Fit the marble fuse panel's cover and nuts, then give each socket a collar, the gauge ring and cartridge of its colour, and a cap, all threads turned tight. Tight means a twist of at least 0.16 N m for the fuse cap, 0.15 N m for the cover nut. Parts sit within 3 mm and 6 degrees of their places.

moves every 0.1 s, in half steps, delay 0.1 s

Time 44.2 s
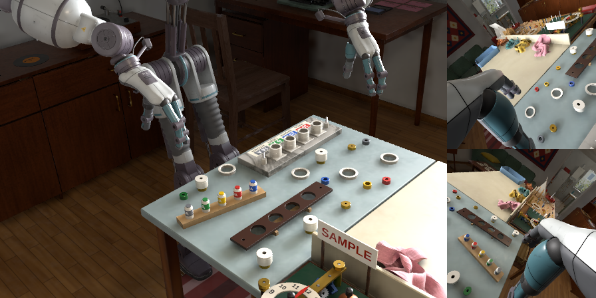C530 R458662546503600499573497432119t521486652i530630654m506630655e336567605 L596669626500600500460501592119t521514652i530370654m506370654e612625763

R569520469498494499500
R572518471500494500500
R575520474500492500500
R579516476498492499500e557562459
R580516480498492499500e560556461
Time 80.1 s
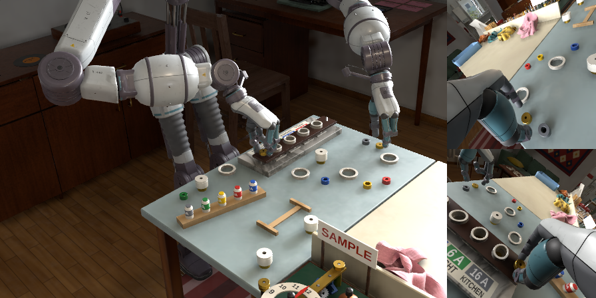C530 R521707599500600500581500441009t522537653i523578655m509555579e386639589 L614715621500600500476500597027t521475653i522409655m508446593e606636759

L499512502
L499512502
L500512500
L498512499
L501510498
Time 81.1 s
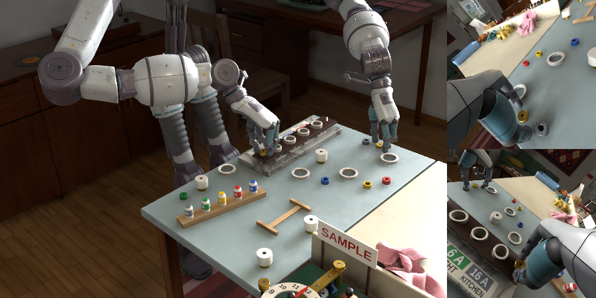C530 R520707599500600500581500441009t522537653i523578655m509555579e386639589 L614720620500600500476500597027t521475653i522410655m508446593e605638758

hold
hold
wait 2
Lt500496500i500504500
Lt500495500i501505500
Lt500495500i501506500
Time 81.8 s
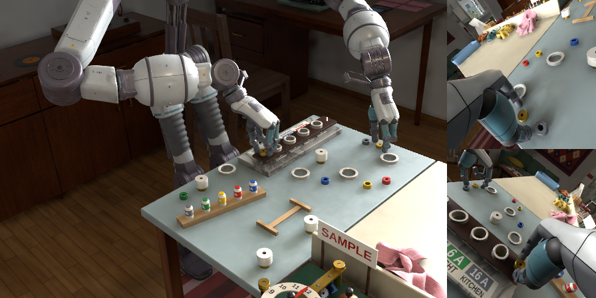C530 R521707599500600500581500441009t522537653i523578655m509555579e386639589 L614720621500600500476500597025t522474653i522410655m508446593e605638758

Lt500496500i501506500
Lt500496500i500505500
Lt500496500i500505500
Lt499496500i500506500
Lt500496500i501506500
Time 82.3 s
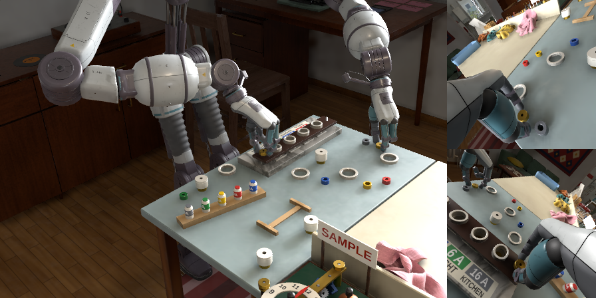C530 R520707599500600500581500441009t522537653i523578655m509555579e386639589 L614720621500600500476500597015t522467653i523418655m508446593e605638758

Lt500496500i501506500
Lt500495500i501506500
Lt500499500i500502500
Lt500496499i500505498m500500499
Lt501493498i501508497m500500496
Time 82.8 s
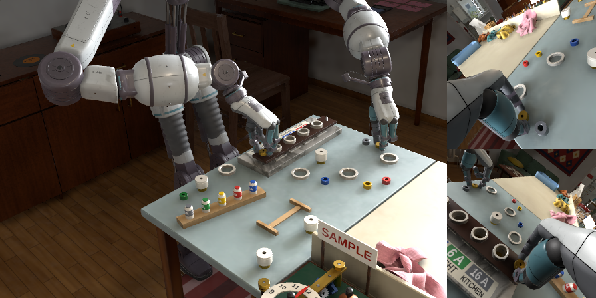C530 R520707599500600500581500441009t522537653i523578655m509555579e386639589 L614719621500600500476500597010t521464654i524422656m508446593e605638758

Lt501490497i502510497
Lm500500496
Lm500500496
L500494500m500500496
L497484500m500500496
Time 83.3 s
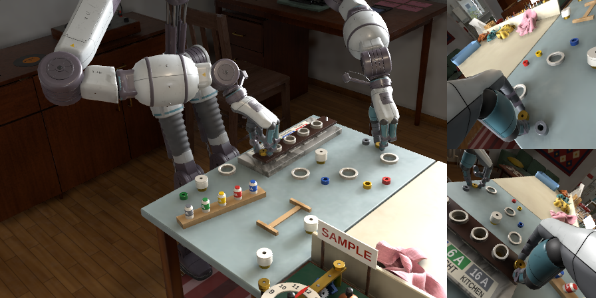C530 R521707599500600500581500441009t522537653i523578655m509555579e386639589 L614720621500600500476500597008t521463653i524423655m509445587e605638758

L489474507500498500500
L475466521500496500500i501510497m500500496
L458464536500490500500
L442464549500484500500m500500496
L429468556500480500500
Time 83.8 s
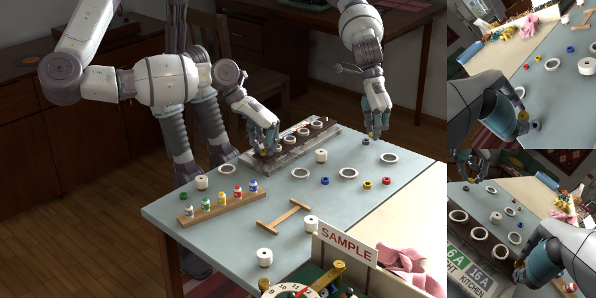C530 R521707599500600501581500441009t522537653i523578655m509555579e386639589 L607712626500600500471500596008t521463653i524424655m509445582e606637764

L428468557500478500500m500499497e492506551
L426470559502476501500e492504545
L428470557502476501500e490506538
L432470555502478501500
L433476554502480501500
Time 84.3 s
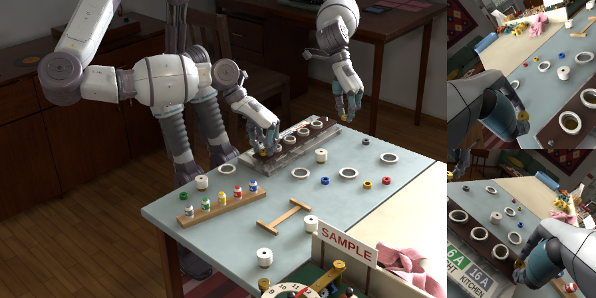C530 R521707599500600501581500441009t522537653i523578655m509555579e386639588 L588703642500600499451501587009t521463653i524424655m509444578e603639777

L443484544503486500500
L458496533503494500500
L475506518
Rt501508498i501492498 L489512507
L499512502
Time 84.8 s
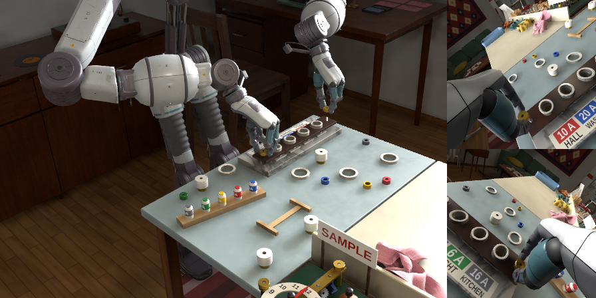C530 R521707599500600500581500441009t522537653i523578655m509555579e386639588 L577701651500600499444501583009t521463653i524424655m509444578e600641783

hold
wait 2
L498502499
L499506494
L499508494
L500510497t502491498
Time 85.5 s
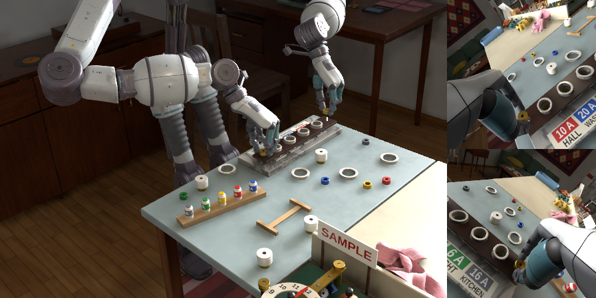C530 R521707599500600500581500441010t522537653i523578655m509555579e386639588 L577703650500600500444500583009t521463653i524424655m509444578e600642783

L500510500
L500512500
L500512500
L500512500e501498498
L500510500
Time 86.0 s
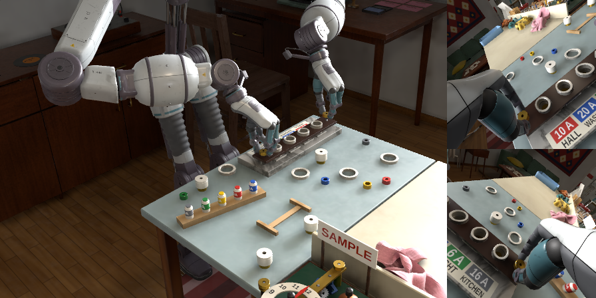C530 R521707599500600500581500441010t522537653i523578655m509555579e386639588 L577706650500600500444500583009t522463653i524424655m509444578e599644783

L500510500
L500510500
L500500500
hold
hold
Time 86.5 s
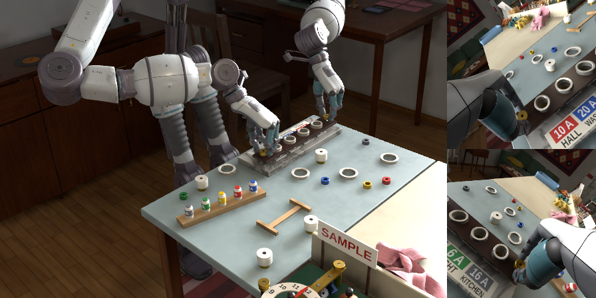C530 R521707599500600500581500441010t522537653i523578655m509555579e386639589 L577707650500600500444500583009t522463653i524424655m509444578e599644783

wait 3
Li501509498
Rt500504499i500496499 Lt501496499i501504499
Rt500499500i500501500 Lt500501500i501500500
Li500499500
Rt500499500 Lt500501500
Rt500499500i500501500 Lt500501500i499499500
Rt500498500i500501500 Lt500502500
Rt500495500i499506500m500500501 Lt500505500i499496499
Rt500496500i499505500m500499507 Lt501504500
Rt500498500i499503500m500498509 Lt500502500i499496500m500500502
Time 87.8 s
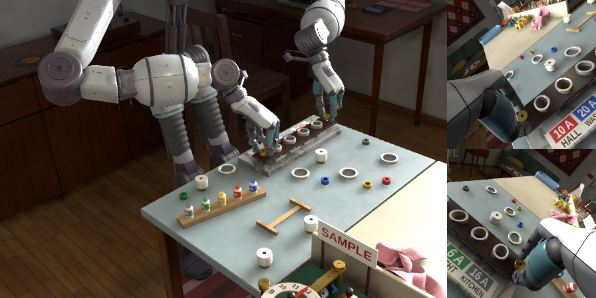C530 R520707599500600501581500441015t521533654i523582655m509555579e386639589 L577707650500600500444500583014t521467653i523421655m509444578e599644783

Rm500498509 Lt500499500i500497500m500501507
Rm500500506 Lt500499500m500501510
Rm500502504 Li500499500m500503507
R500502513m500500503 L504500514m500502505
R501502534m499500503 L510502532m500501504
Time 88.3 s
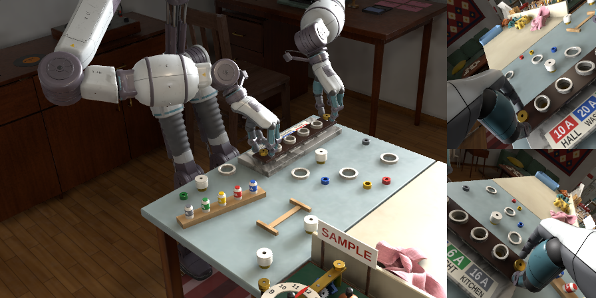C530 R521707599500600500581500441018t521531654i522585655m509554590e386639589 L577707650500600500444500583017t522468653i523416654m509446587e599644783

R493502531 L504502529m500498504
R483500505499502502500 L485502509m500498504
R472502480 L469502493m500499502
R466502472i500496499 L460502488
R463502473500500500500i500492498 L455502486i501506499
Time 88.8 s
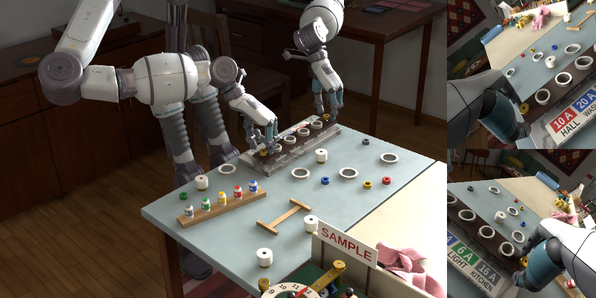C530 R519707602500600500581500441021t521531654i522591656m508554593e384640590 L576708654500600499444501583020t522468653i522410655m509446592e599643786

R466502475i501489498 L455500486i502510499
R496500476i501490498 L488498477i501511499
R543498473i500496499e537510489 L533498460i500504499e509498464
R564500482i500501501e556522488 L554502462i500501500e513488474
R551502500 L548504485i500498500e511484499
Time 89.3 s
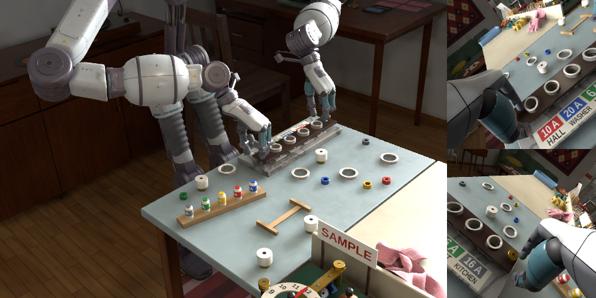C530 R516707595501600500581499441016t521531654i523581654m508554593e382637589 L571707648501600500444501583016t522468653i523419654m509446592e598647779

R533502516i500502501 L536500506i500497501
R528498525 L537498515t495495499
R531498528t508508499 L543500514t492491499
R537500527t509511499 L546502514t491487498
R508502525t507514498 L520502524t494485498
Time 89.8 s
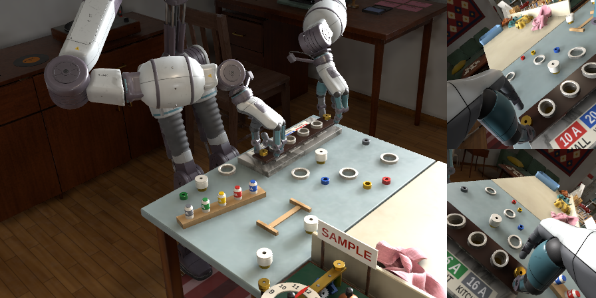C530 R525707599500600500581500441026t518523654i523584655m508554593e392643588 L581707648500600500444500583026t524478654i523416655m509446592e600643781

R459504528t502508499 L472504541t499493499
R432500517t499500500 L444498537t502501500
R446496497t497497501e456470497 L447494514t503504501
R467498481 L460500496e495512483
R471504472 L466506488
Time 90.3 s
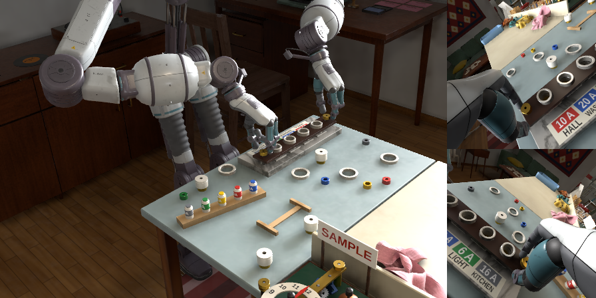C530 R519707604501600500581499441017t523534653i524589656m508554593e385641590 L577707655501600499444501583017t520466653i522411656m509446592e599643787

R469504472i499490498 L460504486i502510498
R466502475t500499500i500488498 L456500487i501512498
R495498475i500489498 L483496476i501512498
R543496473i500495499 L530498457i500505499
R564500482i500501500 L554502462i500499501
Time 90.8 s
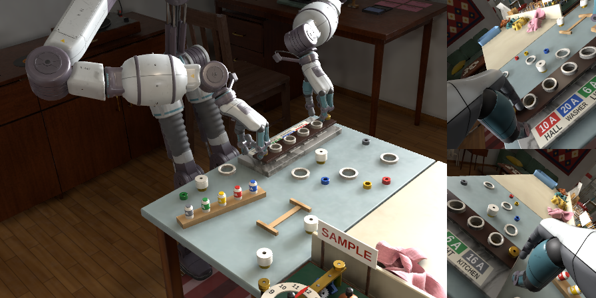C530 R513707596500600500581500441016t521532654i523582654m508554593e379635589 L569707650500600500444501583016t521468653i523419654m509446592e597647781

R553504502i499503501 L553506486i499497501e514482499
R535502518 L539502506i499497501
R528496525t504504499i500502500 L538498513t495495499
R531498528t508508499e533518501 L543498514t493490498
R537500527t509512499 L547500515t492487498i500499500
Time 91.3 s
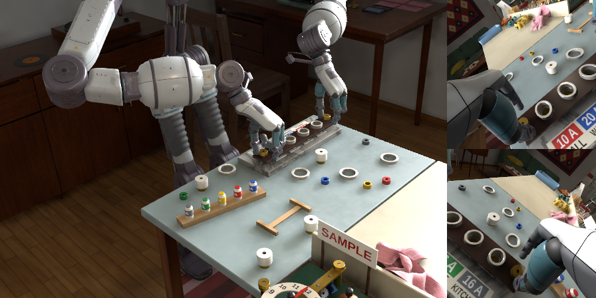C530 R524707597500600500581500441025t515523654i523584655m508554593e390642588 L579708647500600500444500583026t527478655i523417655m509446592e600644780

R508502525t506513498 L520502524t495485497
R459504528t502508499 L472504541t499493499
R434500518t499500500 L444498537t502501500
R446496497t498497501 L447496514
R465498482 L460500496t502504501
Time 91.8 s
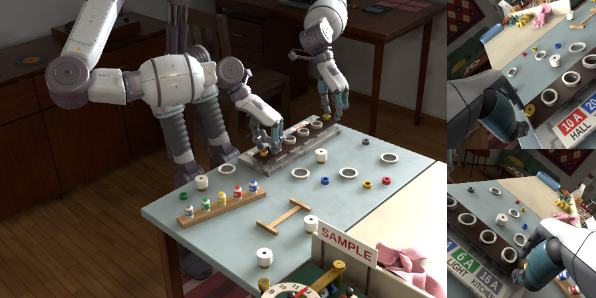C530 R521708604500600500581500441013t524535652i523584654m508554593e388642590 L579708654500600500444500583013t519465652i523415655m509446592e599642788

R471504472t498498500 L464504487e495516478
R469504472t499499500i499489499 L460504486i502510498e496516476
R465502474i500488499 L457500486i502512498
R495498475i500488498 L483498476i501512498
R543496473i500495499e540510489 L528498459i500505500
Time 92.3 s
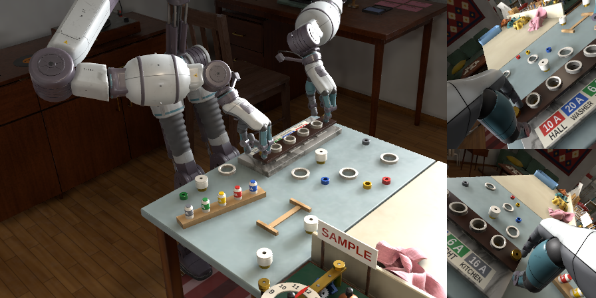C530 R513708597500600500581500441017t522532653i522586655m508554593e379636589 L570708651500600500444500583018t521469653i523414655m509446592e597646783

R565500483i500501500e556520488 L554502462i500500501
R553504502i500504501 L554504484i499497501
R535502518 L539502506i500497500
R528498525 L537498515t495494499
R533498526t507508500i499501500 L541500516t493489498
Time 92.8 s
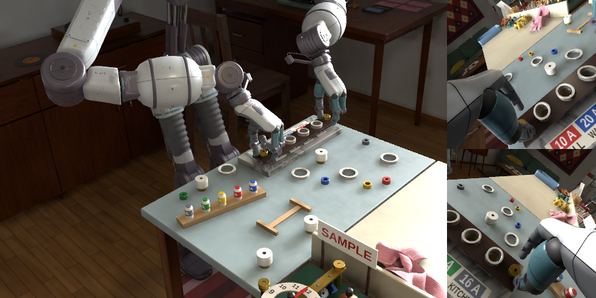C530 R523708595499600500581501441024t515525653i523584655m508554593e389640588 L578708646499600500444499583025t527477655i523417655m509446592e599645779

R537500527t508511499 L547502515t492486497
R508502525t506513499 L520504524t495485497
R459504528t503509499 L472504541t499493499e498490534
R433500515t499500500 L444498537t502501501e494500523
R446496497t498497500 L447494514t502504501e493510499
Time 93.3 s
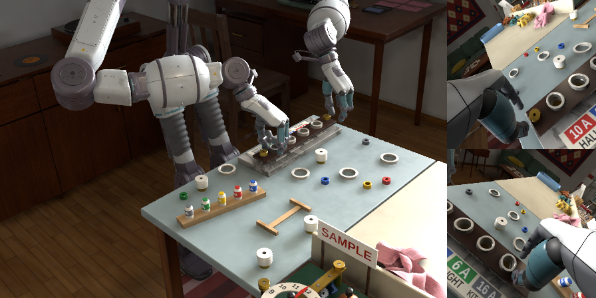C530 R525708603499600500581500441014t524535653i523584655m508554593e391643589 L583709652499600500444500583012t519464652i523416655m509446592e600641787

R465498482 L458498494t502504501i500501500
R472504474i500495499 L464504487
R469504472t499499500i500489498 L462504487i501509499
R466502475i500487498 L459502487i501511499
R495498475i501488498e499486492 L485498477i501512498
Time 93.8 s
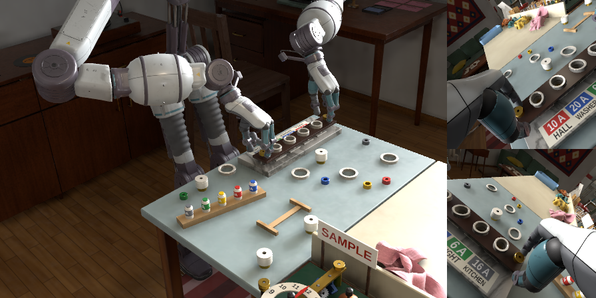C530 R515708599500600500581500441020t522532653i522591655m508554593e380637590 L572708652500600500444500583020t521468653i522409656m509446592e598645784

R543498473i500496499e540508486 L528498459i501507499
R565500480i500502500 L554500462i500501500
R553504502i499504501 L551504485i499497501
R535498518 L539500506i499496501
R528496525t504504500 L537498515
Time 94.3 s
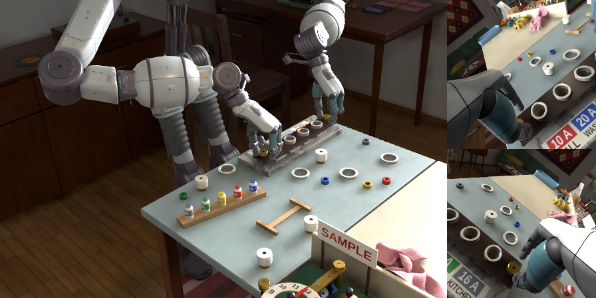C530 R522708594499600500581501441020t517528653i523583654m508554593e387639588 L577708645499600500444499583021t526473654i523419655m509446592e598646778

R531498528t508508500 L543500514t493490498
R537500527t509511499 L546502514t492487498e511474522
R507502526t507514499 L520504524t495485498
R459504528 L472504541t499492499
R435500517t499500500 L444498537t502501500
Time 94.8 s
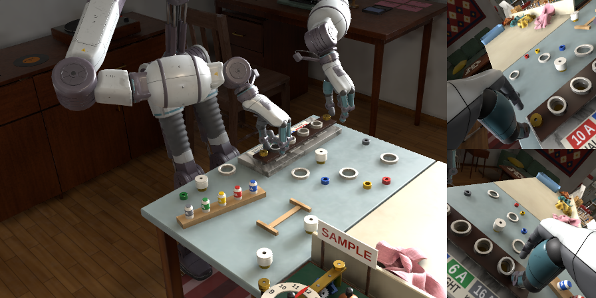C530 R528707601500600500581500441016t523533653i523584655m508554593e394644589 L585708650500600500444500583015t519467653i523416655m509446592e600641784

R446496497t497497500 L447494514
R465498482t497496500 L460500496t502504501
R471504472i500495499e469470493 L466506488i501505499
R469506472i500489498e469468493 L460504486i501510498
R466502475i501488498 L457500486i502512498
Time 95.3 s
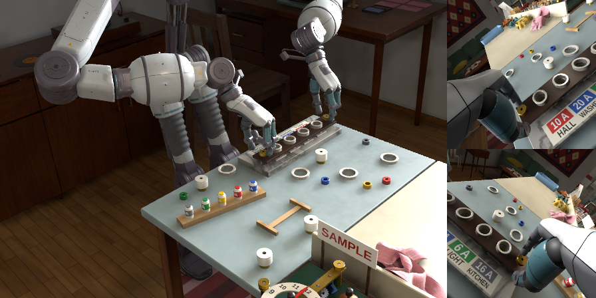C530 R517707601500600500581499441021t522532653i522593656m508554593e382638589 L574708653500600499444501583021t521468653i521407656m509446592e598645786

R491496480i501489498 L481496482i502512498
R531496484i501495499 L523498475i501505499e509496476
R549500496i500501501 L546502481i500500501
R540504517i500503501 L544504502i499497501
R519502521i499503501 L526500513i499497501
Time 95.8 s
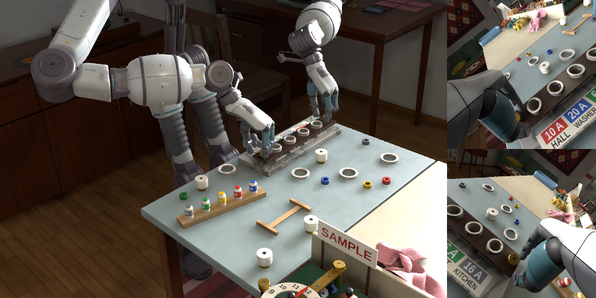C530 R518707596500600500581500441015t522532653i523581654m508554593e384637588 L573708648500600500444500583015t521468654i523419654m509446592e598646780

R503496513
hold
hold
L501502498
hold
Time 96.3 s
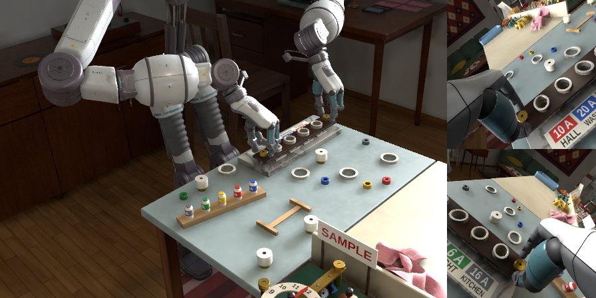C530 R520707599500600500581500441017t522532653i523584655m508554593e386640589 L576708650500600500444500583017t521468654i523416655m509446592e599644783

hold
L500500503
R500500500
hold
hold
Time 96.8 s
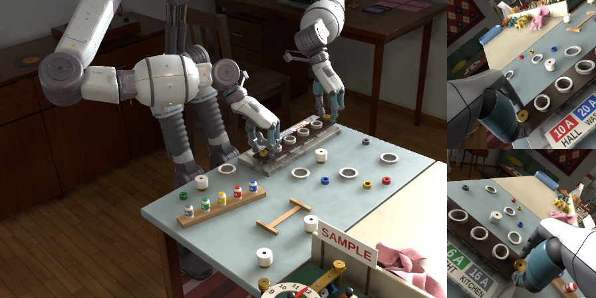C530 R521707599500600500581500441017t522532653i523584655m508554593e386640589 L577708650500600500444500583017t521468654i523416655m509446592e599644783

hold
R500500523 L508500519
R497500539 L512500536
R488500524 L498500524
R478500495 L477500502
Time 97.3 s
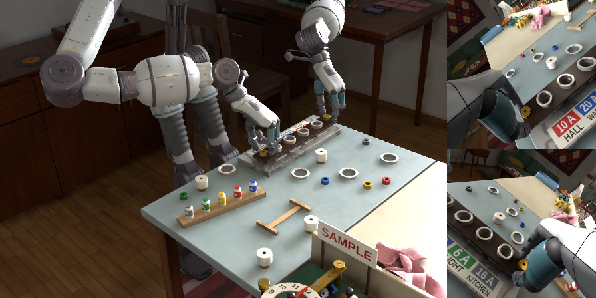C530 R521708603500600500581500441017t521532653i523584655m508554593e387641589 L578708654500600500444500583017t521468654i523416655m509446592e599642787

R471502476 L465500489502500501500
R464502471 L457500486
R462502471502502501500i500492498 L456500485i501508499e495518475
R472500474i501489498 L464500484i502511498e496516473
R516498474i501490498e515494491 L504500470i502510498e502506468
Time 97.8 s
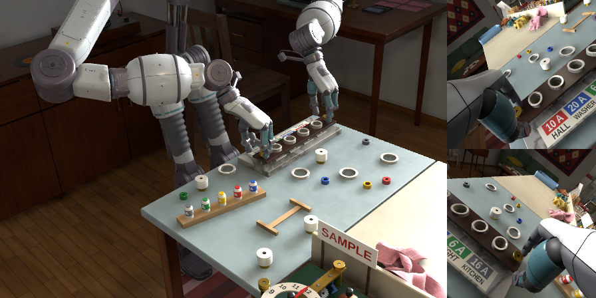C530 R514708598500600500581500441020t521532653i522590655m508554593e380637589 L571708652499600500444500583020t521468654i522410656m509446592e597646783

R557500474i500498500e550516489 L542500457i500502499e508498468
R562502491i500502501e553524492 L555502470e510490485
R542504508 L543504494i499497501e509486508
R529498521 L538498510
R530496527t506506500 L540498514t494492498
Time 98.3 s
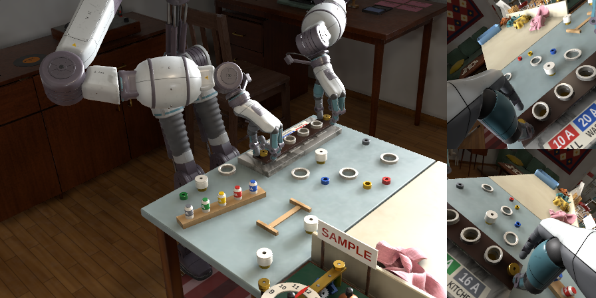C530 R523708595499600501581501441022t516527653i523584655m508554593e388639588 L577708645499600501444499583023t527475655i523417654m509446592e599645778

R536498529t508509500 L546500514t493488498
R530500527t508512499 L539502516t493484497
R489504527t505512499 L499504530t497487498
R443504526t500503500 L456502544t501498500
R436498509t498498500 L442496530t503503501
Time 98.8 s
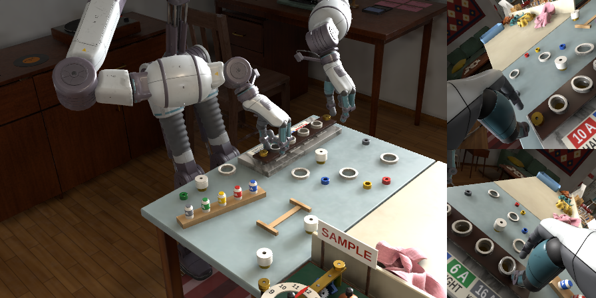C530 R528708602499600500581501441015t524534653i523584655m508554593e393644589 L585708651499600500444499583013t519465652i523416655m509446592e600641785

R455496489 L452494505e496510492
R471502479i499500500 L465502489t501503500
R470504470t499499500i499493499 L466504485t500502500i501508499
R466504472i499489498 L457504486i501510498
R472500474i500488498e479474494 L461498484i502512498
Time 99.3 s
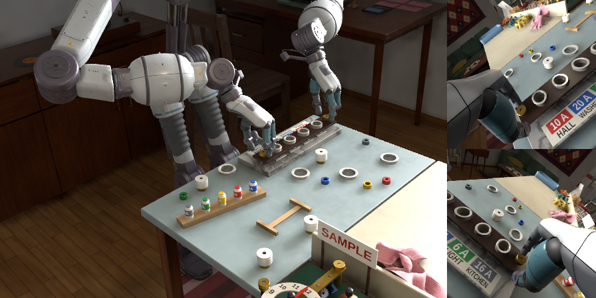C530 R516708600500600500581500441021t522532653i522593656m508554593e382638589 L574708653500600500444500583020t521468653i521408656m509446592e598645785

R513498474i501490498e516494490 L501498470i502511498
R557496474i500498500 L545498457i500502500
R564500490i500502501 L556504469
R545504508 L546506494i499497501
R529500521i500502500 L538498510i500497501
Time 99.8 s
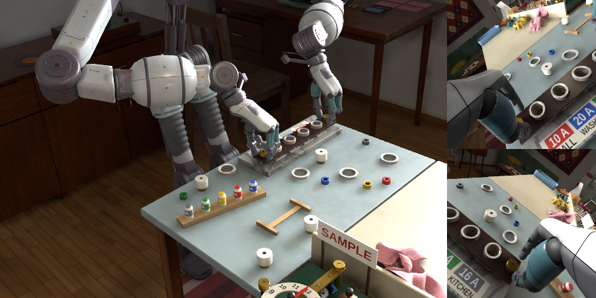C530 R521708594500600501581501441017t520531653i523582655m508554593e386638588 L576708645499600501444499583018t523471654i523418654m509446592e598647778

R529498528t506506500 L540496514t494492499i500498500
R534500528t508509500 L546500514t493487498
R530502527t509512499 L540502517t494485498e510476523
R489504527t505512498 L499504530t498486498e503484531
R444502524t501504499 L457500543t501498500e495496535
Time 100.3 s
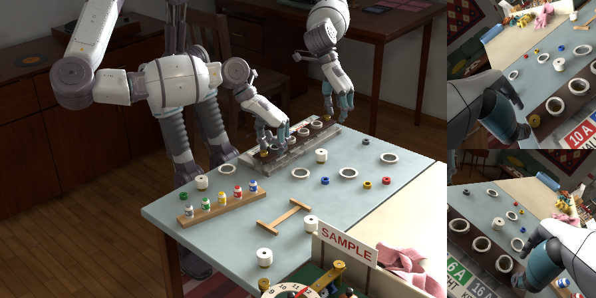C530 R528707601500600500581500441018t522531654i523584655m508554593e394644589 L585708649499600500444499583016t520468653i523416655m509446592e600642783

R437498508t498498500 L443496529t502503500e490508518
R454498491 L452496505t502505501e492514494
R471502479 L465502489
R471506472t499498500i499493499 L464506487
R466504472i499489499 L457504486i501510499
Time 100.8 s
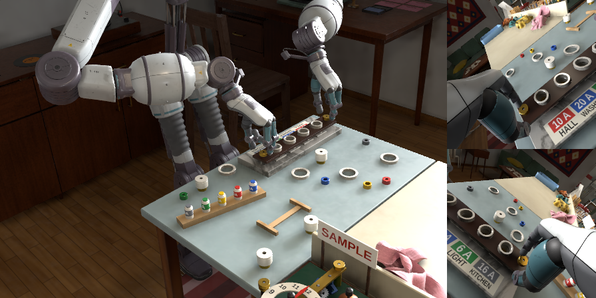C530 R518707602501600500581499441020t522533653i523593656m508554593e383639589 L575707654500600500444500583020t521468653i522408655m509446592e598643786

R471500476i500488498 L463498485i501511499
R505498481i500490498e509494492 L501498470i501511499
R543498488i500498500e539512490 L544500456i500502500
R550502505i500502501 L555502470
R532504518i499503501 L545502495i499497500
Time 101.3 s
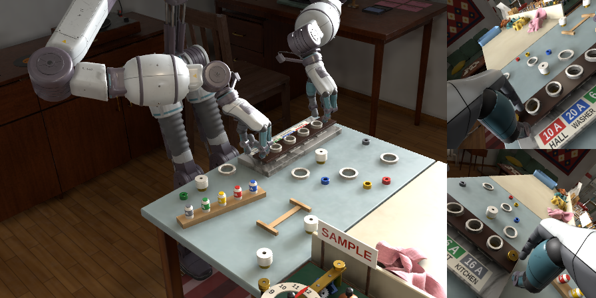C530 R516707596500600500581500441016t522531653i523581654m508554593e382636588 L573707647500600500444500583015t521468653i523419655m509446592e597647779

R510500519i500502500 L538500510
R500496510 L540500514t493492499i500498500
L543502514t492487498
L537502515t494484497
L502504520t498487497
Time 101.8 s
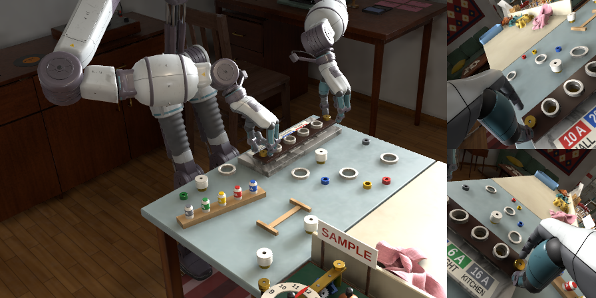C530 R520707599500600500581500441017t522531653i523584655m508554593e386639589 L583707648500600501444499583023t521474654i523416655m509446592e599643782

L466502526t501499500e498498519
L454498512t502504501
L464496491
L483500486
hold
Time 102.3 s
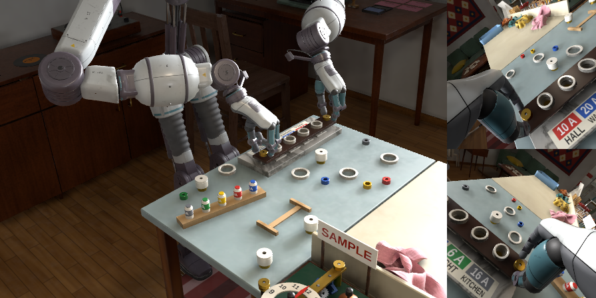C530 R520707599500600500581500441017t522531653i523584655m508554593e386640589 L578707651500600500444500583016t521467653i523416655m509446592e599644784

L501502498
hold
hold
hold
R498500499 L498500499
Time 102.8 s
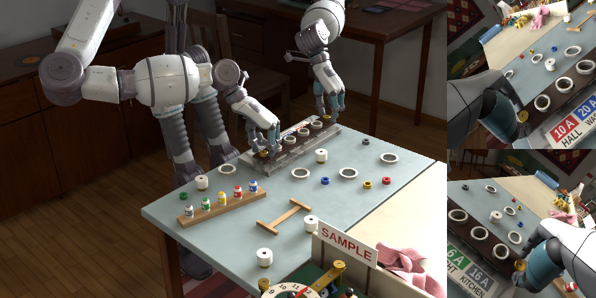C530 R521707599500600500581500441017t522531653i523584655m508554593e386640589 L577708650500600500444500583016t521468653i523416655m509446592e599644783

hold
hold
R499500502
hold
hold
